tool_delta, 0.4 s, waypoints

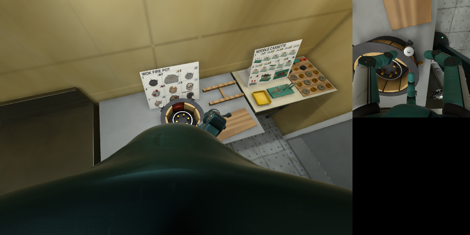R 193 726 269, 0 100 0, -31 0 -95, 66, tips 0 -42 152, 35 20 152, -35 20 153. Base. Camera 911, 0 91 41, 100 0 0

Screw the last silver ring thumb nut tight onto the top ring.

R492532432499500482508t500497500i504502500m496502500 B500500500
